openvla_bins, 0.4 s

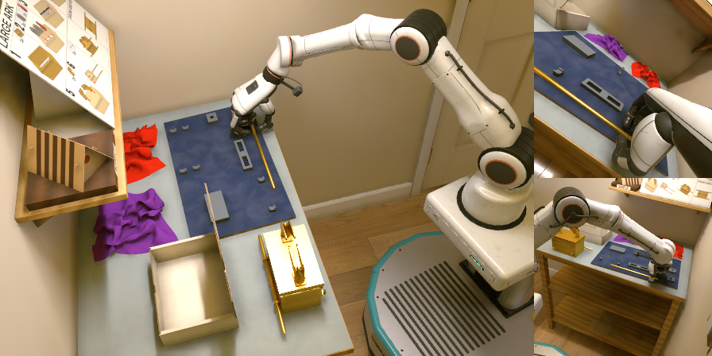R -42 -143 1618, 6 65 76, -96 26 -15, 7, tips 24 46 155, 25 88 157, 9 62 106, -14 57 94, -30 55 85. Camera 1136, -6 -65 -76

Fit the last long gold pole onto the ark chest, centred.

128 128 128 128 128 128 0 127 132 128 128 124 128 128 128 128 128 128 128 128 128 128
